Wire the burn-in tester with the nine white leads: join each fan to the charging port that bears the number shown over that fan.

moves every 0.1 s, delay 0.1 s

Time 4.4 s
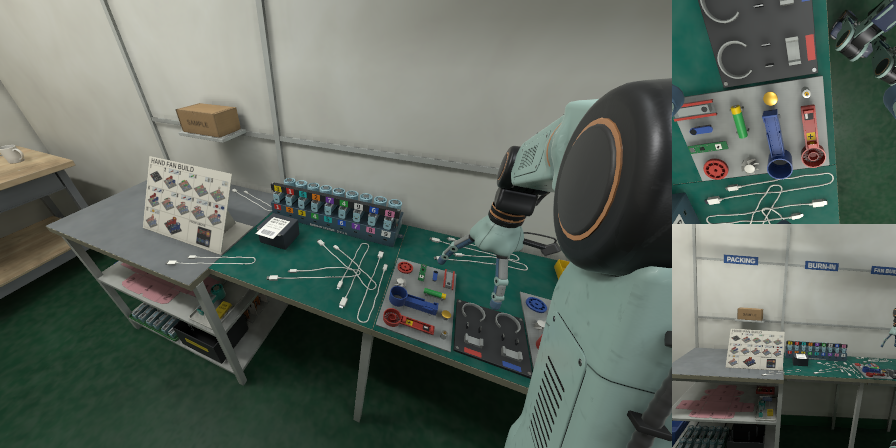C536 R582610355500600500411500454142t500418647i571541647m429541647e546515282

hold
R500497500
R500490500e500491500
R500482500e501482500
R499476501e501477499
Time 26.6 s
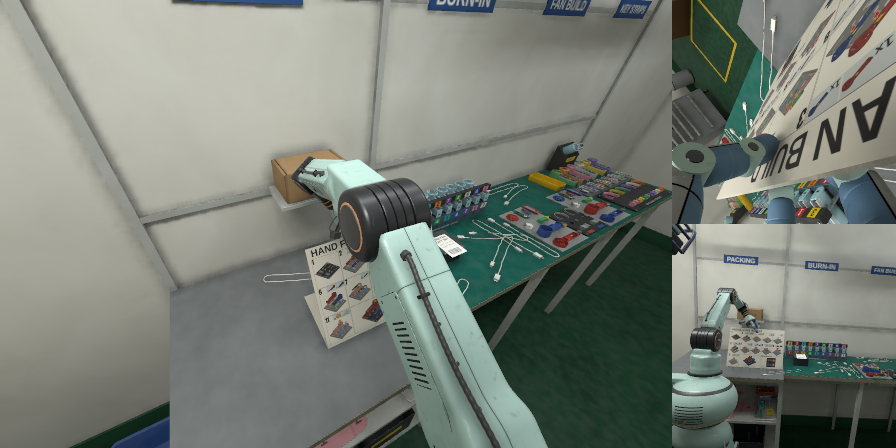C536 R526619401568573493459545579000t500488644i505501646m495500646e515552326

R497474498500499499500
R494477495500497499500
R489482492500496500500
R483488488500494500500
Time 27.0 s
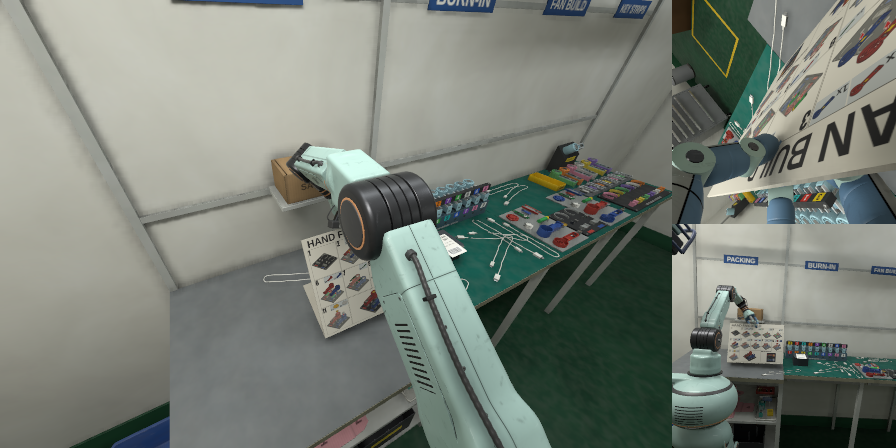C536 R524610400568573496456545578000t500488644i504501646m495500646e515548324

R477495483499491499500
R471498480499488499500
R467499477499487500500
R463499473500486500500
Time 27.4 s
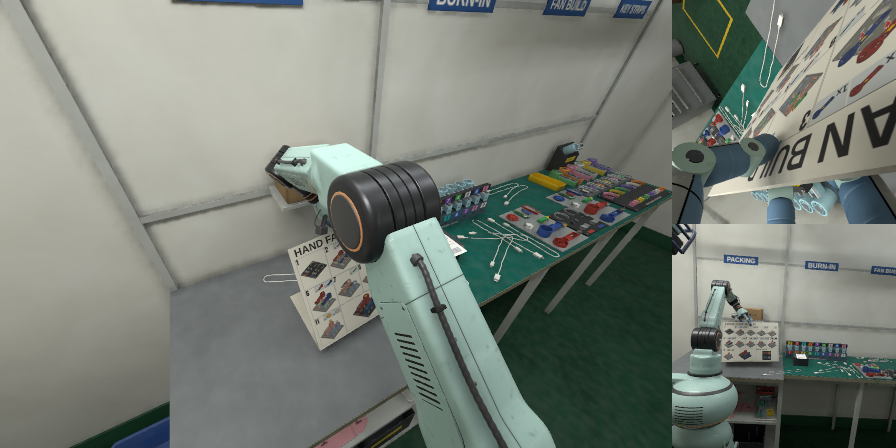C536 R513608392568573506445546570000t500488644i504501646m495500646e513541316

R459499470500484500500
R456499468499482500500
R455499468499482500500
R455500468499483500500
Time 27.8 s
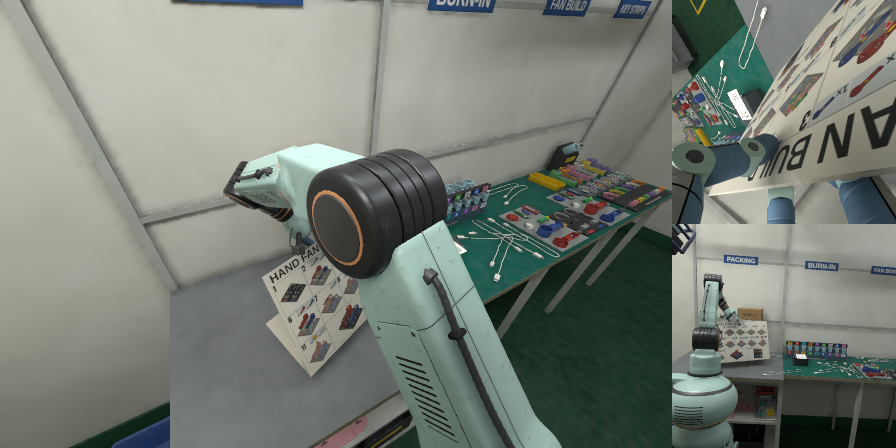C536 R495607380565573523430546554000t500488644i504501646m495500646e509533304

R456500469500483500500
R456499469500482500500
R455499468499482500500
R455499468499482500500
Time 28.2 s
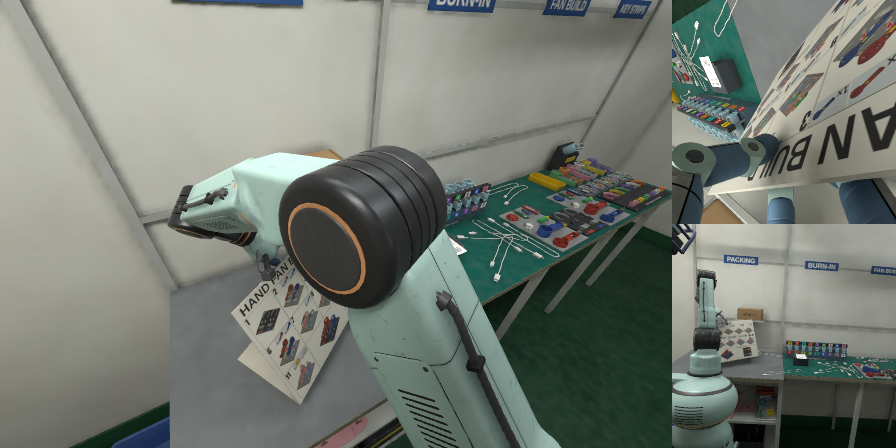C536 R475607367556573539418546534000t500488644i504501646m495500646e505529294

R456500469500482501500
R457500469500482500500
R456500468499482500500
R456499469499483500500
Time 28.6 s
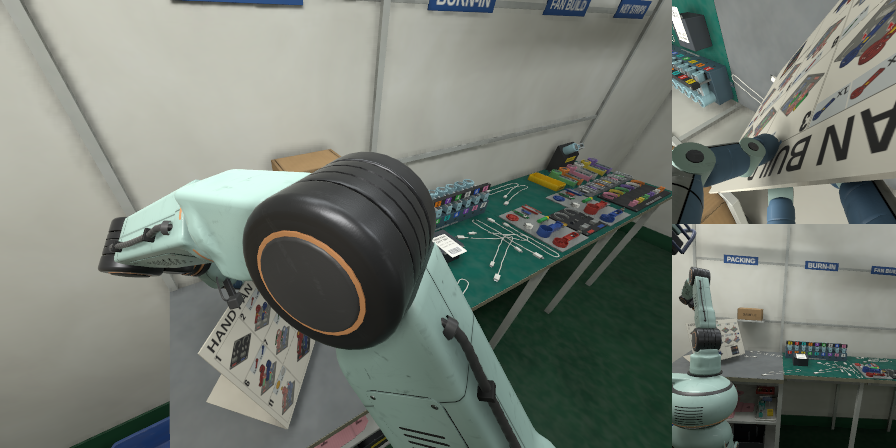C536 R455608353544573553412546510000t500488644i504501646m495500646e501528286

R456499469500483500500
R456500469500482500500
R457499470500482500500
R460499471500483500500
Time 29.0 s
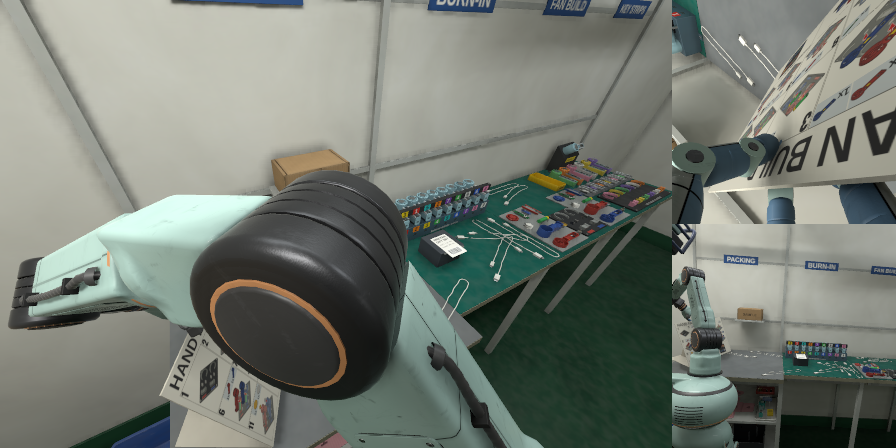C536 R436608340528573562412546486000t500488644i504501646m495500646e496528280

R464500474500485500500
R468500477500487500500
R472501481500488500500
R477504484500490500500
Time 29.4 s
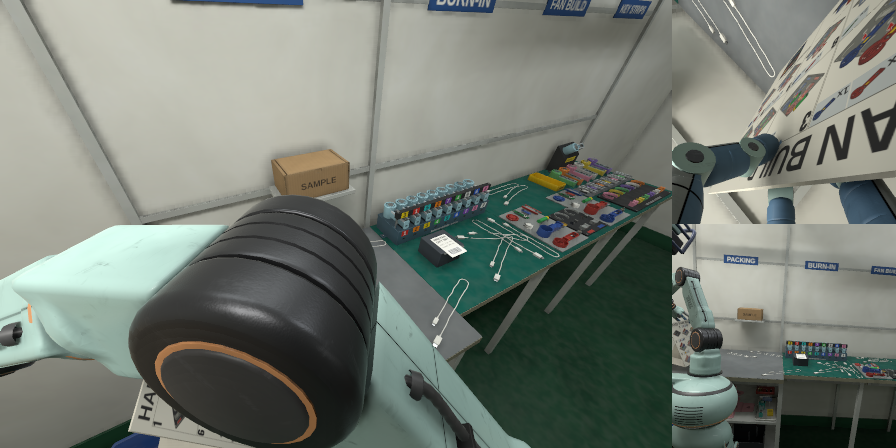C536 R420608329514573567417546468000t500488644i504501646m495500646e492530275

R483509488500493500500
R489515492500495500500
R494522496
R497524498500499500500
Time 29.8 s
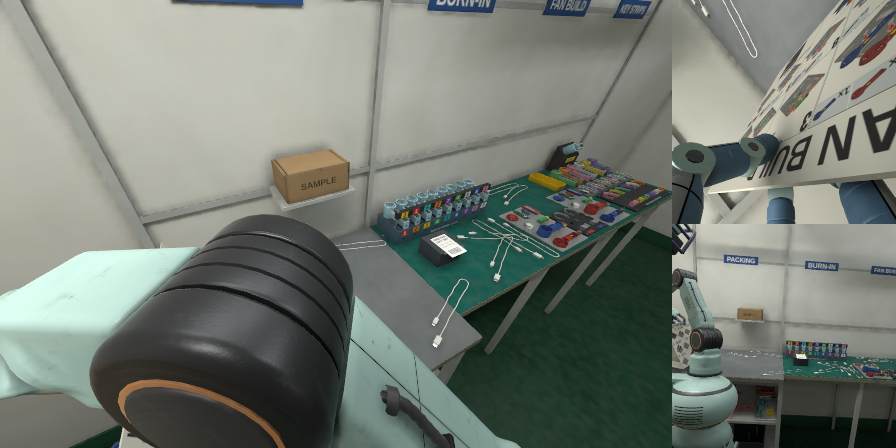C536 R413613325507573568421546459000t500488644i504501646m495500646e488532273

R499522499
R500516500
R501512500
R502511501
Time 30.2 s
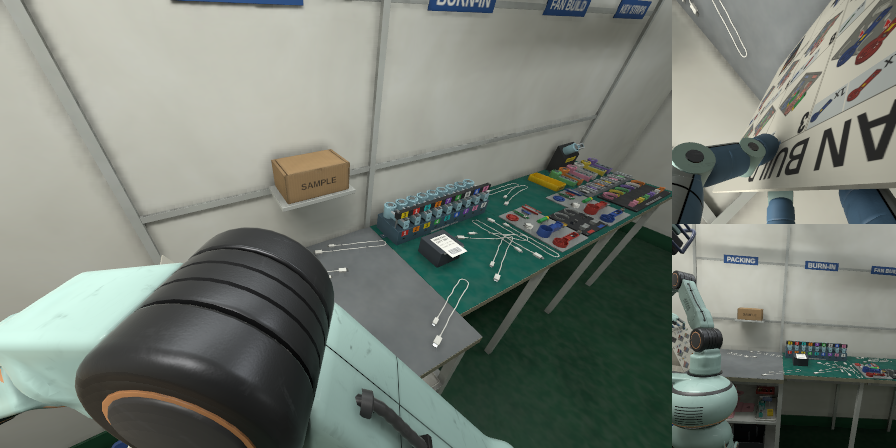C536 R412620325507573568421545459000t500488644i504501645m494500646e485535273

hold
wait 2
R504509502t500513492i481489485m521490485
Rt500499500i499500500m501500500
Rt500498500i502501500m499501500
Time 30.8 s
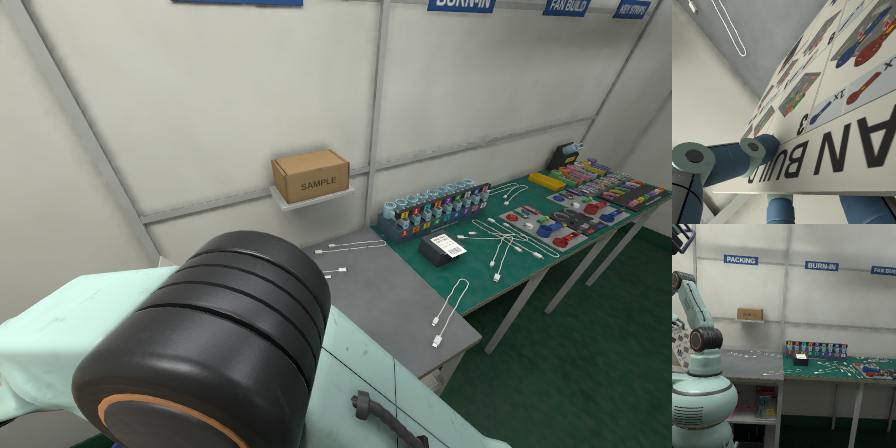C536 R411621324506573568421546459000t500488644i503501645m494500646e485535273

Rt500496500i504502500m498502499
Rt500489501i513507500m488508499
Rt500478501i521512500m482512499
Rt500484502i523514500m484511501
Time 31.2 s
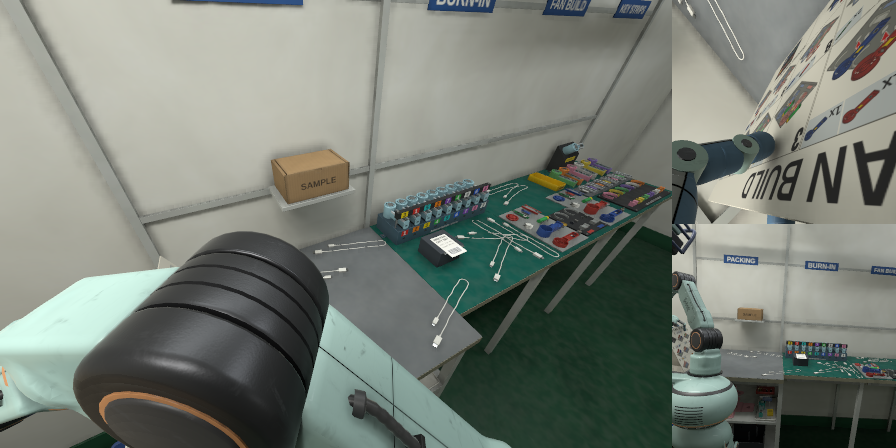C536 R412623324507573568421546459008t500482644i508504646m490503646e484536273

Rt500494501i520512499m490508501
Rt500503501i514508499
hold
hold
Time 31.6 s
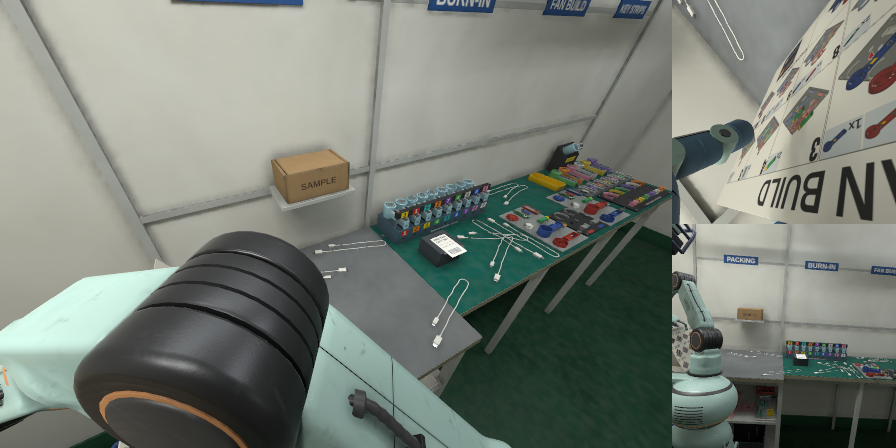C536 R412623325507573568421546459048t500469646i531518645m475514647e484536273

Ri500500501
Ri498498501
Ri496497501
Ri495496501
Ri494496501
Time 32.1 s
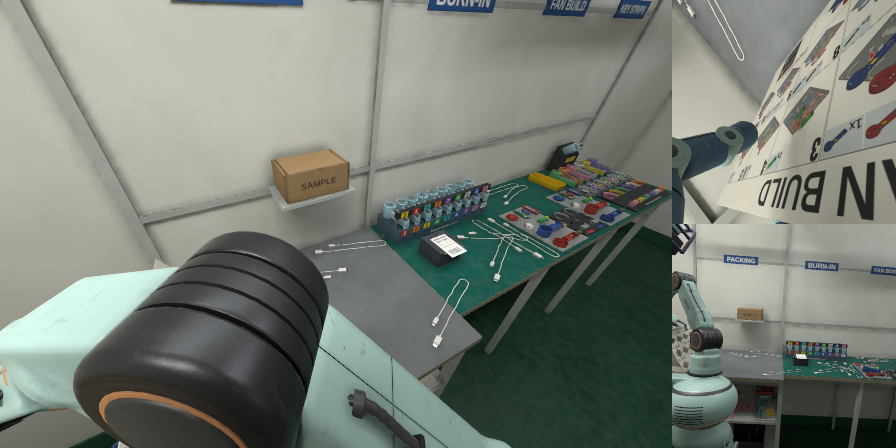C536 R412623325507573568421546459049t500470647i533519646m474515647e484536273

Ri494496501
Ri495497500
Ri496498500
hold
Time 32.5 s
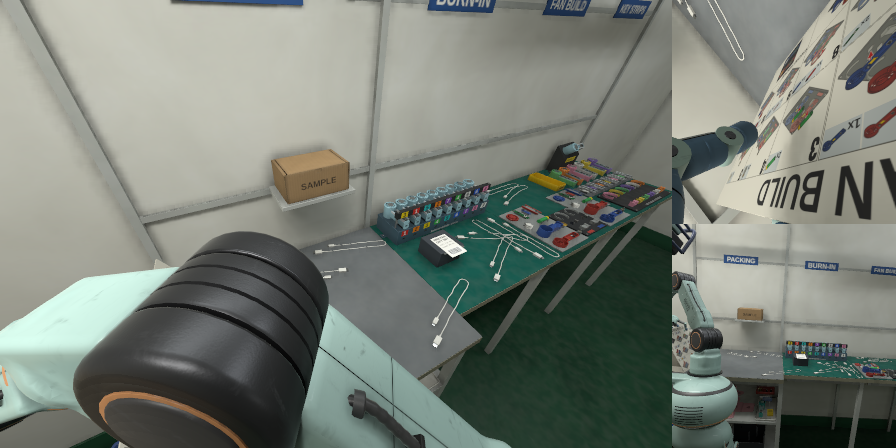C536 R412623324507573568421546459044t500470647i527515647m474515647e484536273

R500499500
hold
Ri499498499
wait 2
Ri500499499
R501499500
hold
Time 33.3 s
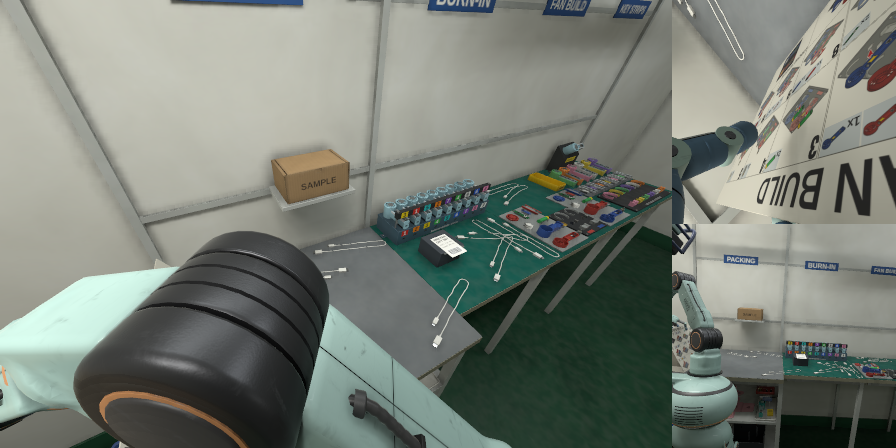C536 R412623324507573568421546459042t500470647i525515646m474515647e484536273

R500498499i501499500
R499496497
R499492493
R500488488
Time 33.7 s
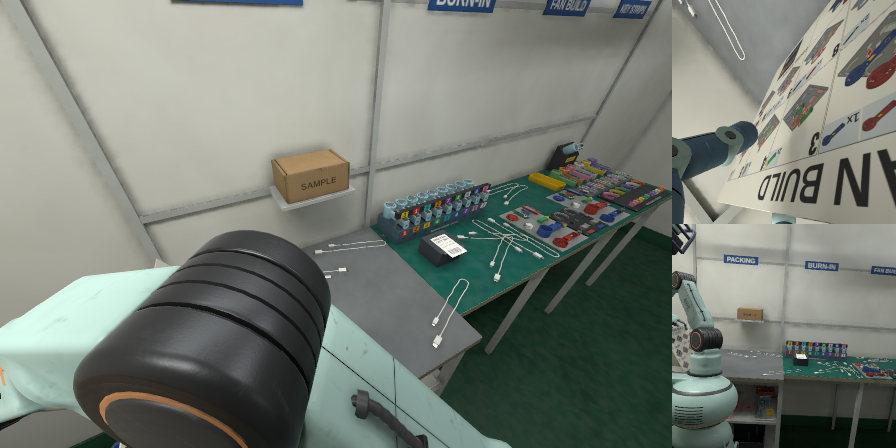C536 R412622324507573568421546459043t500470647i526515646m474515647e485535273

R500484485
R499483484
R498484485
R499487488
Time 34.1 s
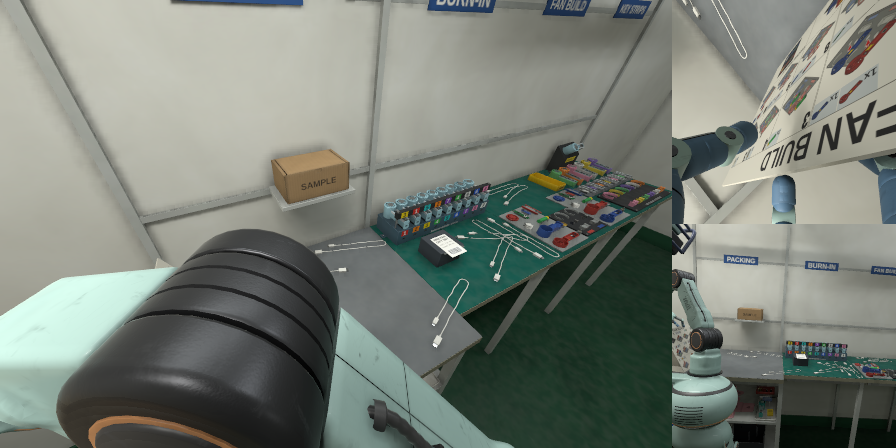C536 R412616318507573568421546459043t500470647i526515646m474515647e487533270

R500491492500500500500
hold
hold
hold
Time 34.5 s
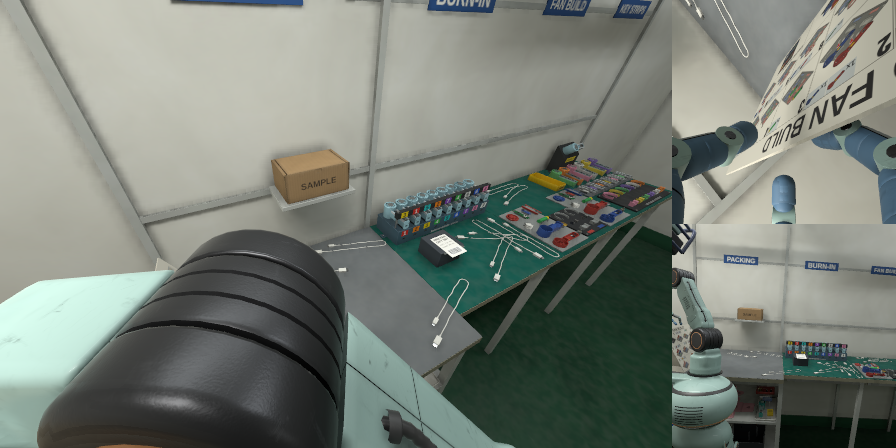C536 R411612314507573568421545459043t500470647i526515646m474515647e488532269

R499496498
R499492494
R499487491
R498483489i501499501
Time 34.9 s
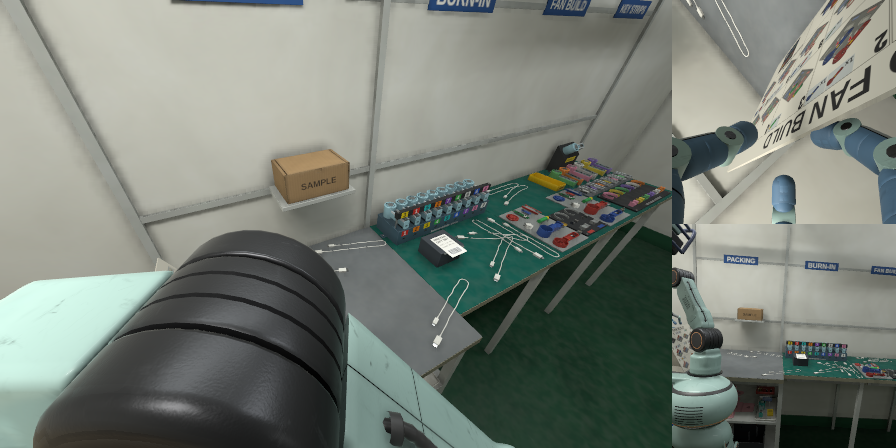C536 R411610313507573568421545459043t500470647i526515646m474515647e488531268

R498481487
R498481486i500501500
R498484488
R498488491
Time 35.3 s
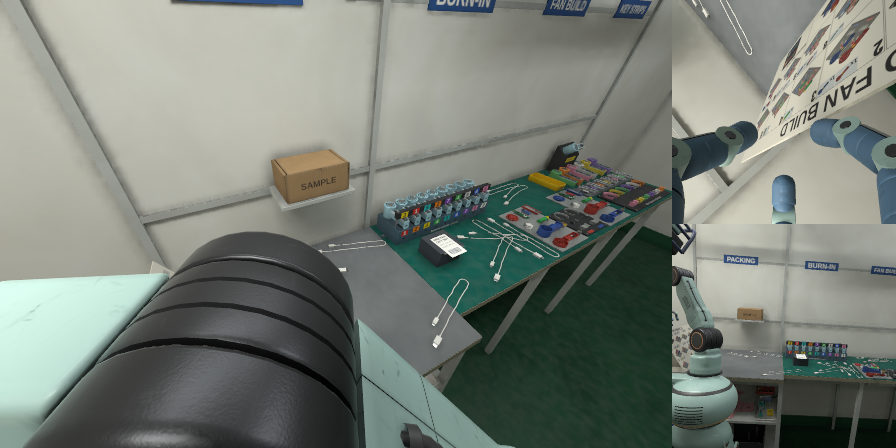C536 R410602308507573568421546459043t500470647i527514647m474515647e489530266

R499493496
hold
R500500500
hold
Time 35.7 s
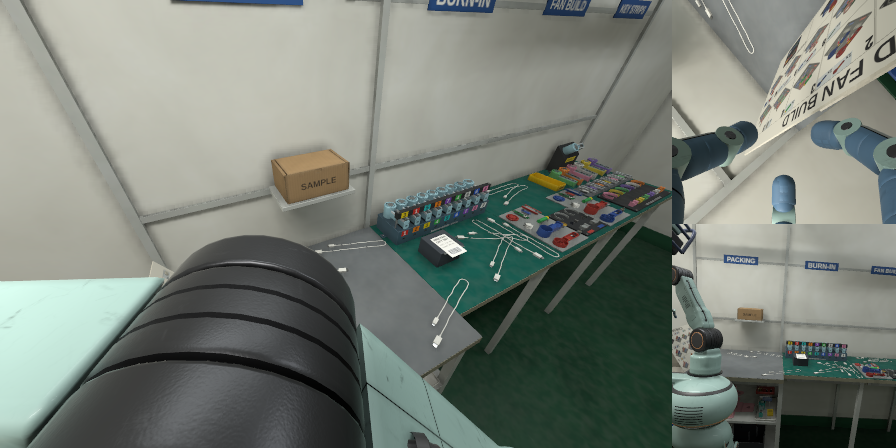C536 R409599305507573568421546459043t500470647i526515647m474515647e490530265

Rt500499500
Rt500487503i510506503m489506503
Rt500460502i534520502m466520502
Rt500437491i556533491m444533491
Rt500436479i558534480m442534480
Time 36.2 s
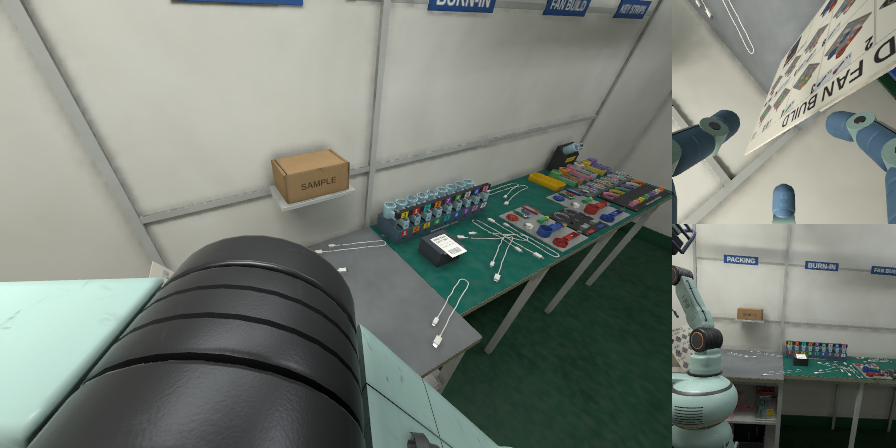C536 R410599305507573568421546459089t500446650i545526650m455526651e490530265

Rt500458479i541523479m459524479
Rm479512485
Rt500492493
hold
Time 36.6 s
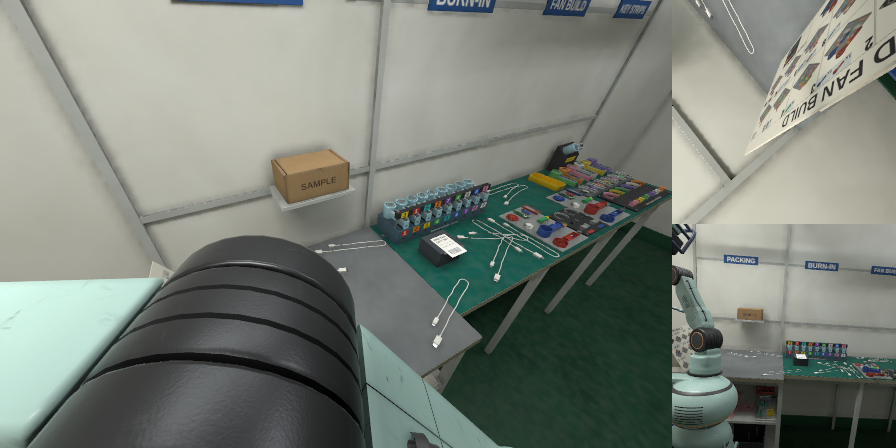C536 R410599305507573568421546459142t500394632i594554630m406555630e490530265

hold
R505497505498501502500t500506504i494497503m506496503
R511493511496503504500t500512510i489494508m512493508
R519489518494506506500i489494507
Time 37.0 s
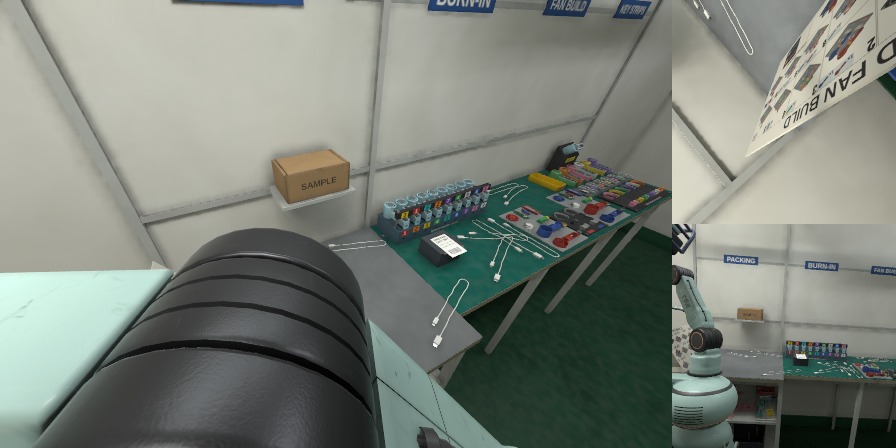C536 R411598307506574567420543459142t500394630i592553631m408553632e491529265

R526487523492508507500t500512509i490494508m510494507
R533485530491511509500t500505502i494497503m506497503
R540485534489513511500t500518508i477487511m523487511
R545489535489514511500t500502501i495497503m504498502
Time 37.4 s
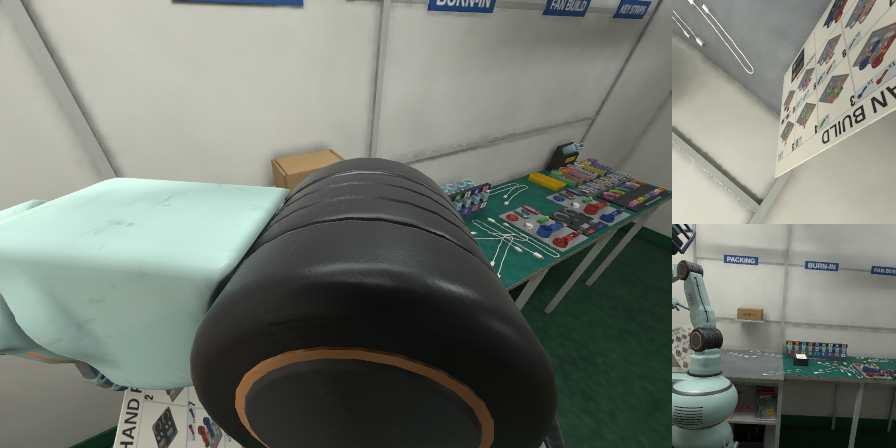C536 R423592318505583556410528467142t500407639i581547639m420547639e503522270

R548492535490516510500t500517507i476486509m523487509
R550498535490517509500t500495499i507504498m493504498
R551504535491517507500t500494498i509505496m491505497
R550510534492517505500
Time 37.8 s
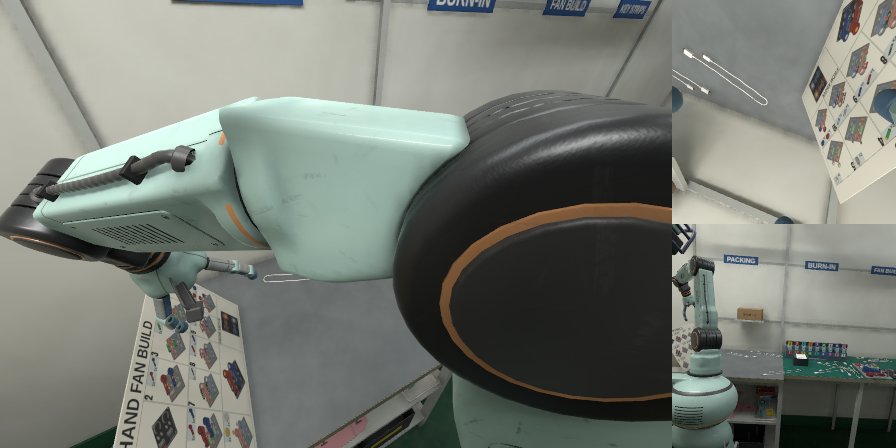C536 R444590333503591542401510487142t500416644i568540646m431540646e520516274

R549516534492517503500
R548520533492517502500
R548523533492517501500
R546525532493516500500
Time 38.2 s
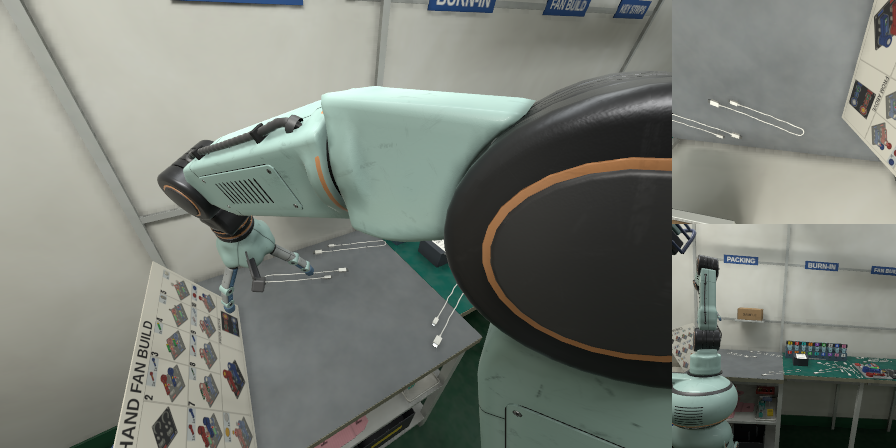C536 R466598347507595529401504512142t500408641i579545641m421546641e527514276

R545526532493516499500
R545527534493516499500
R544527535494516499500
R543527536494515500500
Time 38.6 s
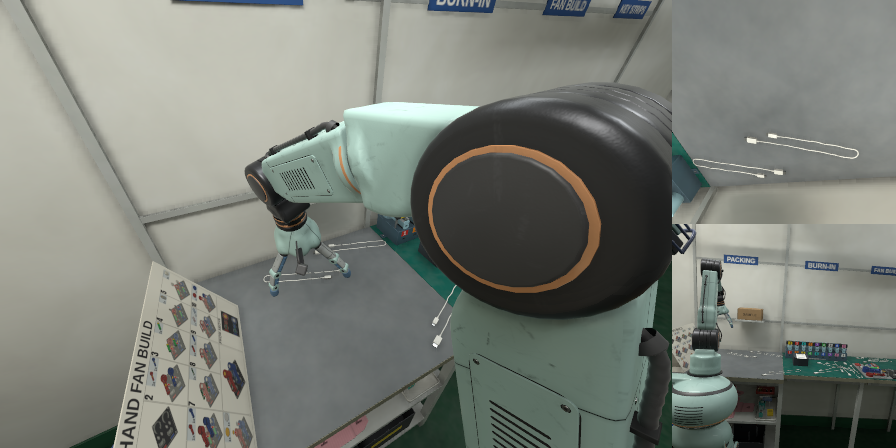C536 R486609361513598515407507535142t500408641i579546641m421546641e527517284

R542527536494515501500
R542526538495514502500
R541525541497514502500
R540524543498514503500
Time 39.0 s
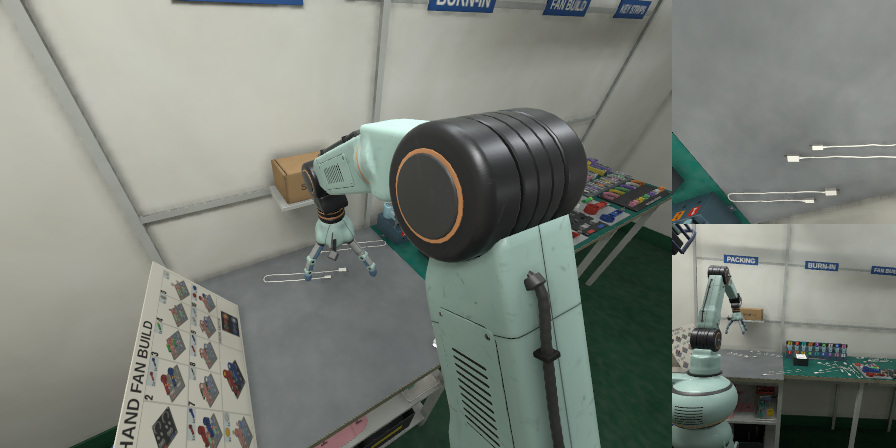C536 R505621377512599503416509554142t500408641i579546641m421546641e526523298

R538522544499513503500
R538521544500512504500
R538521544501511504500
R539521544502510504500
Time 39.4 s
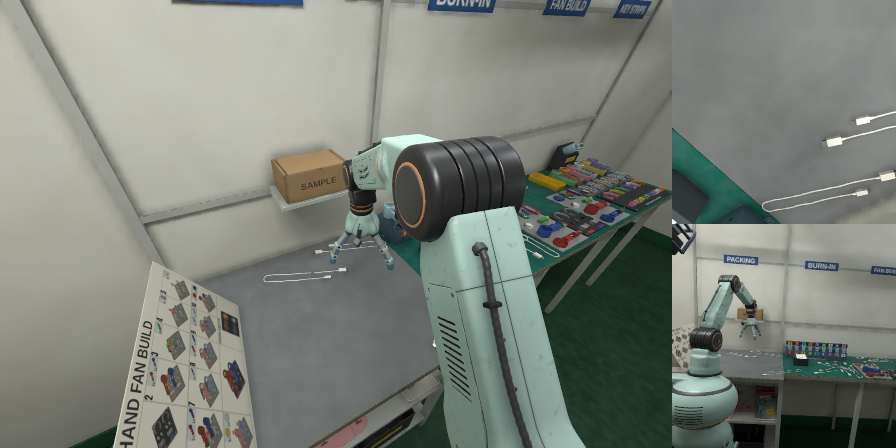C536 R522631396507600499428505569142t500408641i579546641m421546641e530533314

R539520543502510504500
R540520542503510505500
R541520540504509505500
R539518536505508504500
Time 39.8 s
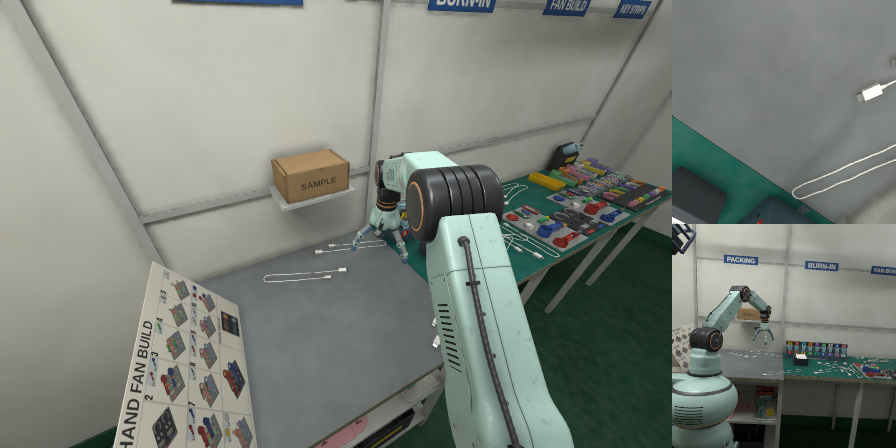C536 R540640414500600501439499580142t500408641i579546641m421546641e539547329

R533515530505506503500
R525511522504505502500
R518507515503503502500
R508503508
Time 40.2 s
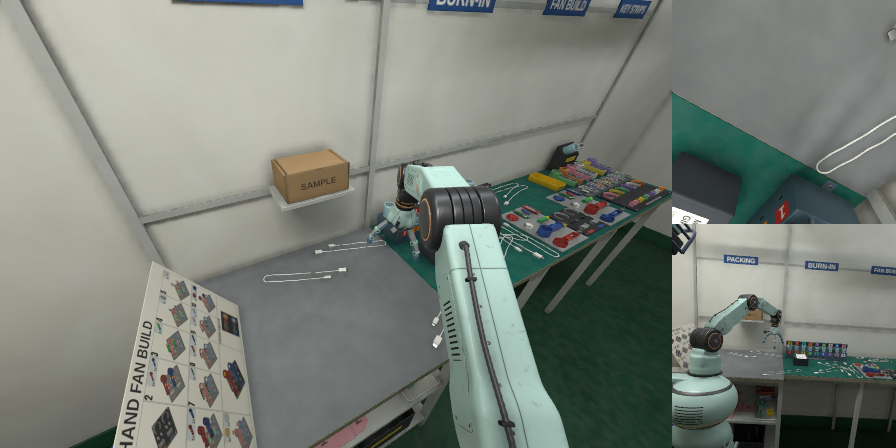C536 R553646426496600506447492584142t500408641i579546641m421546641e547559337

hold
hold
R500500500
hold
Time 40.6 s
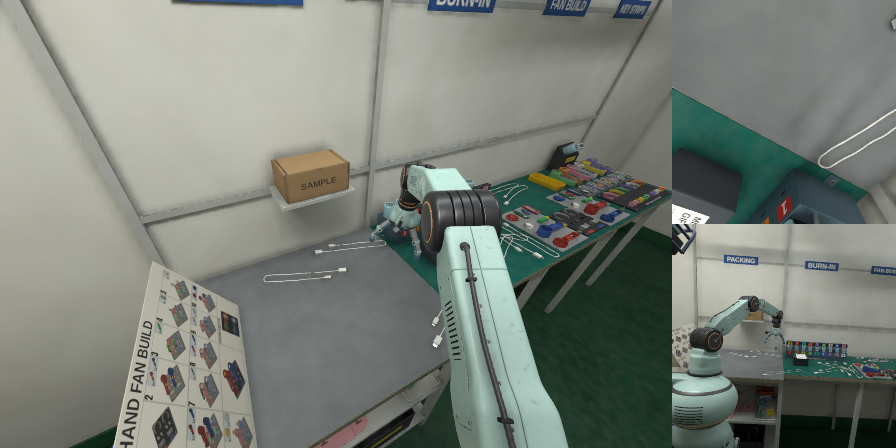C536 R554646427495600508447491584142t500408641i579546641m421546641e549561339

B499497500
B498492500
B496487500
B494482500
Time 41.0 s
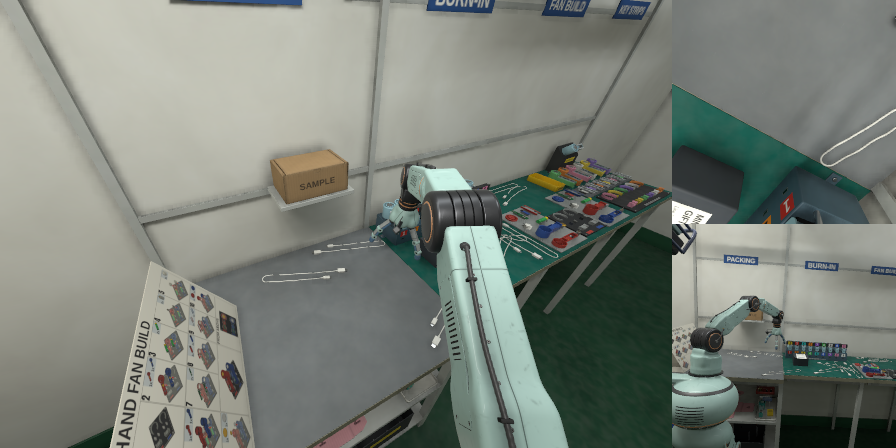C536 R555646427495600508447491584142t500408641i579546641m421546641e549561339

B493478499
B492474499
B491470499
B490467499
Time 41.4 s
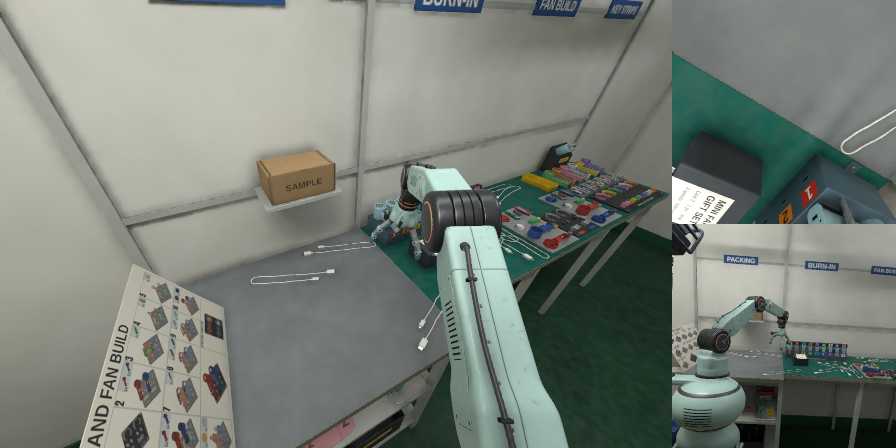C536 R555646427495600508447491584142t500408641i579546641m421546641e547561338

B489465499
B489465500
B489463500
B489463499
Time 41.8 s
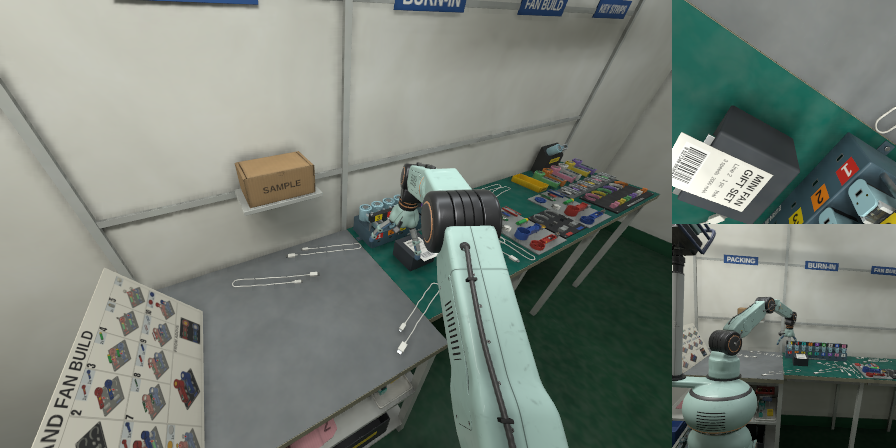C536 R555646427495600508447491584142t500408641i579546641m421546641e547561338

B489464499
B489467499
B490469499
B491471499
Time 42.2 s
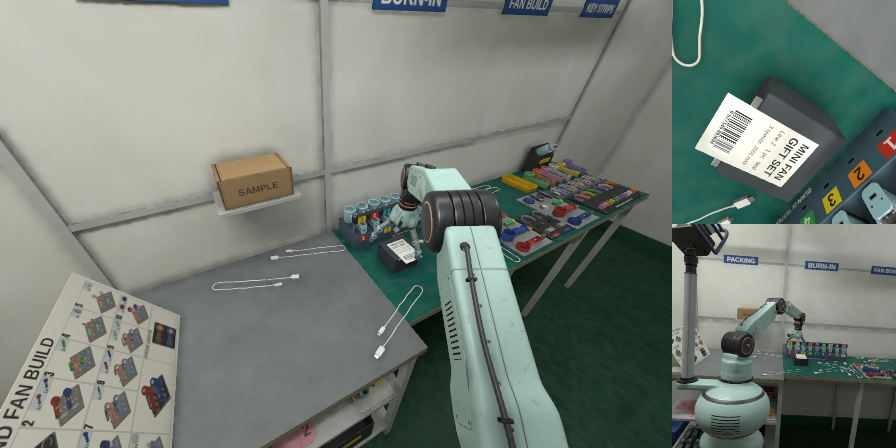C536 R554646427495600508447491584142t500408641i579546641m421546641e547561338

B493475500
B494479500
B495484499
B496489499
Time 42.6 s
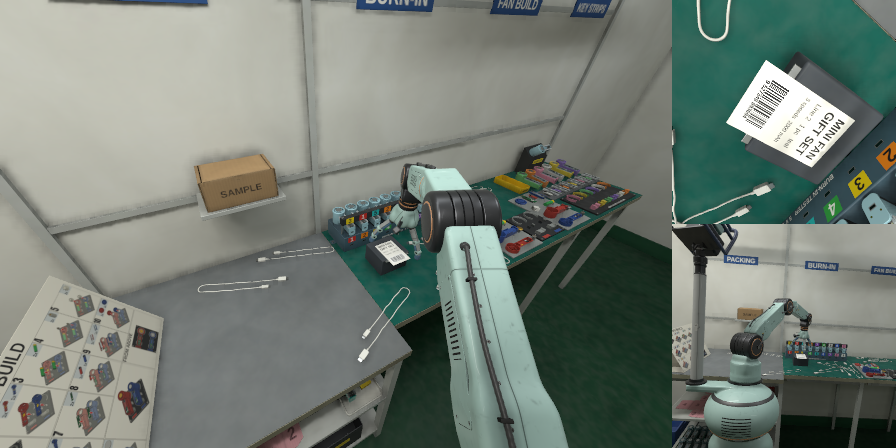C536 R554646427495600508447491584142t500408641i579546641m421546641e548561338

B498494500
hold
hold
hold
